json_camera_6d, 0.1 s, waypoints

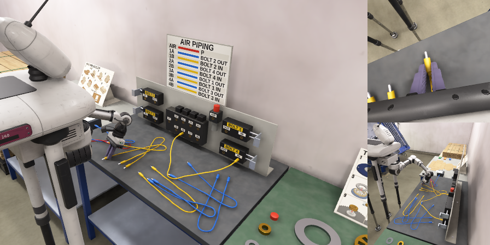R -409 182 1451, -43 90 11, -62 -38 69, 12. Base. Camera 1705, 4 -89 -46
{"arm": {"position": [-0.409, 0.182, 1.451], "rotation": [-0.657, -0.226, -0.720, -0.623, -0.375, 0.686], "gripper": 0.012}, "base": [0.000, 0.000, 0.000]}

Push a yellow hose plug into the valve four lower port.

{"arm": {"position": [-0.408, 0.182, 1.450], "rotation": [-0.665, -0.230, -0.710, -0.612, -0.378, 0.695], "gripper": 0.000}, "base": [-0.001, 0.000, 0.000]}
